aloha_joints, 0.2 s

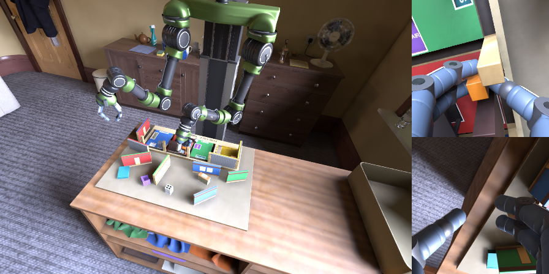R joints 21 18 123 -22 -105 -158, 490 -422 177, 0 0 -100, -56 83 0, 30, tips 0 -24 146, 12 23 146, -12 23 147. L joints -35 8 113 -9 -87 -166, 462 -27 56, -8 2 -100, 94 -32 -8, 6, tips 0 13 144, 12 -8 146, -12 -12 146. Torso joints 544. Base. Camera 1141 230 825, -72 -15 -68, -28 96 8
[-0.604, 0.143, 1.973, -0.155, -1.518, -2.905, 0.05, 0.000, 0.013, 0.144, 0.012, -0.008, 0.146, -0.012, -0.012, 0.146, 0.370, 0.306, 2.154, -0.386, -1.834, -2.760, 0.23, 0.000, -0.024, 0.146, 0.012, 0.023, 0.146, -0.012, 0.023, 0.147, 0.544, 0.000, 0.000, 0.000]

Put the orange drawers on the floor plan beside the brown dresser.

[-0.605, 0.138, 1.962, -0.155, -1.503, -2.901, 0.00, 0.000, 0.006, 0.142, 0.012, -0.007, 0.146, -0.012, 0.001, 0.141, 0.370, 0.307, 2.153, -0.386, -1.833, -2.760, 0.23, 0.000, -0.024, 0.146, 0.012, 0.023, 0.146, -0.012, 0.022, 0.147, 0.544, 0.000, 0.000, 0.000]
